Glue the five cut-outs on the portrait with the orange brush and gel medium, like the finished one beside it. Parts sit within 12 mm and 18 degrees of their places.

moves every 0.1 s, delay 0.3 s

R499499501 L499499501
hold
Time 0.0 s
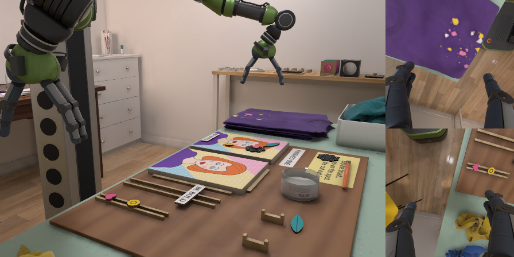C515 R436538398500600500598500480126t500425646i512574647m488574647e430474477 L572537586500600500402500520126t500575645i512426647m488426647e510451599

L499499501
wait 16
B503498495
B512494482
B524488464
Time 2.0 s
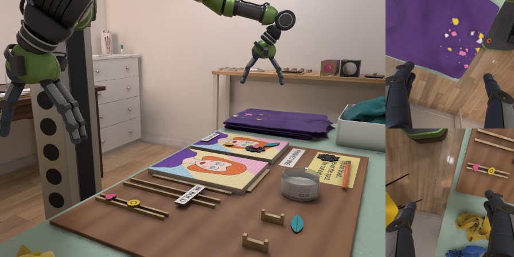C515 R436538398500600500598500480126t500425646i512574647m488574647e430474477 L572537586500600500402500520126t500575645i512426647m488426647e510451599

B534482448
B540478437
B542477433
B541478436
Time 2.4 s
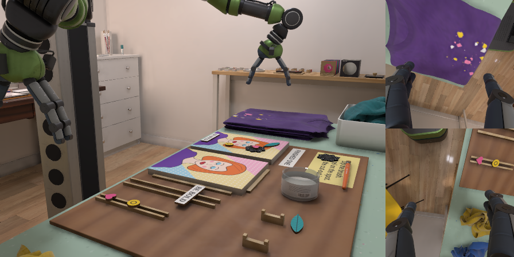C515 R427537392500600500596500471126t500425646i512574647m488574647e429474470 L580537567500600499404501529126t500575645i512426647m488426647e520450584

B536481444
B527485457
B515491475
hold
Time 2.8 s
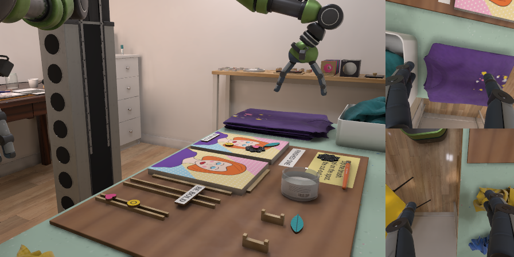C515 R412538377500600501589501454126t500425646i512574647m488574647e427474456 L594538521500600501411499546126t500575645i512426647m488426647e537451551

hold
hold
hold
hold
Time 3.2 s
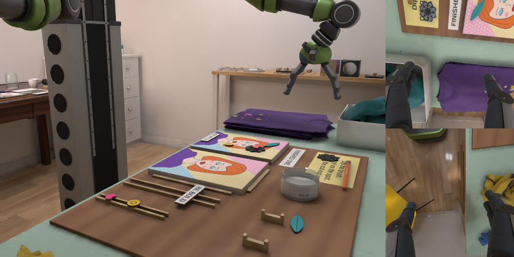C515 R406538376500600500587500450126t500425646i512574647m488574647e425475454 L594537512500600500413500549126t500575645i512426647m488426647e539452543

hold
hold
hold
hold
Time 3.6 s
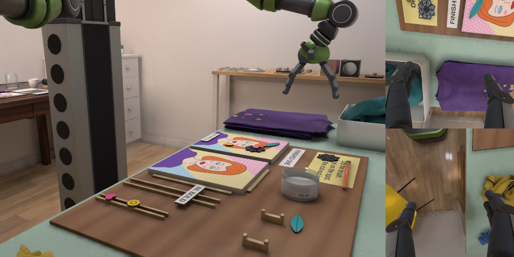C515 R406538375500600500587500451126t500425646i512574647m488574647e425474453 L595538511500600500413500549126t500575645i512426647m488426647e540450543

hold
hold
hold
R504499502500498500500t500503500i500497500m500497500 L500499499499502500500t500497500i500504500m500504500
